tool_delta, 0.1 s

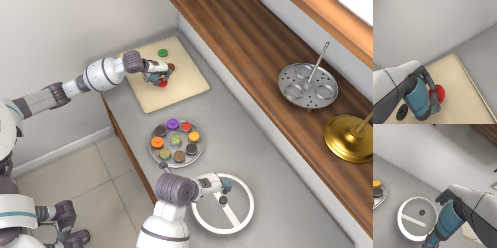R 62 1081 403, 0 100 0, 92 0 40, 119, tips 21 -14 152, 30 130 154, 6 130 155. L -132 1289 1099, 5 100 5, -78 7 -62, 1, tips 24 -41 133, 27 -70 135, 9 -54 81. Base. Camera 1353, 0 84 54, 100 0 0

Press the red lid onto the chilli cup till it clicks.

R500500500 L563513473500500506499t501493498i501506497m500499499 B500500500
